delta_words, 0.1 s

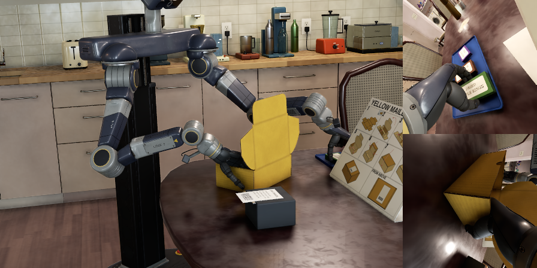R 111 596 1694, 43 74 -51, 66 13 74, 5, tips 12 36 123, 21 56 124, 4 57 124, -12 56 121, -28 57 109. L 485 593 1965, -4 99 10, -93 0 -36, 52, tips 15 -12 124, 23 -78 125, 6 -79 125, -10 -40 63, -21 -39 57. Base. Camera 1368, -1 24 97, 100 4 0

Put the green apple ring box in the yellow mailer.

R down 10 tipaway 0 close 5t505517494i499492497m500499499r500500500l500500500 L left 1 up 10 tipleft 1 close 15t501488499i499506499m500506499r500500497l501500498 B500500500
